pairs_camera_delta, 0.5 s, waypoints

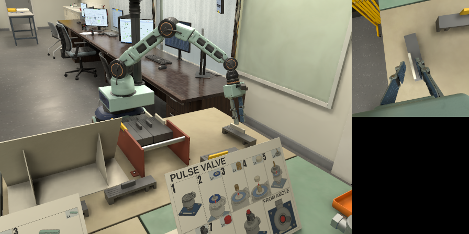R 321 11 1435, 19 97 15, -80 25 -54, 34. Base. Camera 1557, 2 -91 -42

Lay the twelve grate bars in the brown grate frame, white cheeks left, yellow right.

position x=+6 y=+39 z=+4 rotation rx=-0.5 ry=-0.1 rz=+0.0 | base forward=+0 left=+0 turn_left=+0.0
